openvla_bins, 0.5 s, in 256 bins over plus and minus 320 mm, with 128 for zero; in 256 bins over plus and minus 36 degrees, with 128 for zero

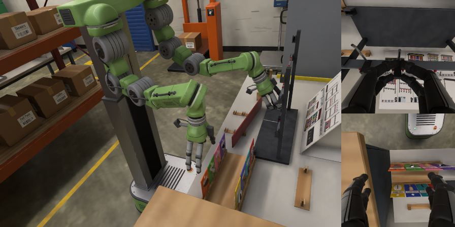R 112 146 873, 17 81 56, 46 -57 68, 126, tips 18 -74 147, 18 74 147, -18 74 147, -18 -74 147. L 493 -36 1099, 61 76 23, 46 -57 68, 0, tips 19 9 145, 18 -5 144, -18 -16 146, -18 13 146. Base. Camera 863, -17 -81 -56

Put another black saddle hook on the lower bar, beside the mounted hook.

128 128 128 128 128 128 255 128 128 128 128 128 128 128 128 128 128 128 128 129 129 129 131 124 133 10 128 131 129 128 124 129 128 125 130 128 131 129 128 128 128
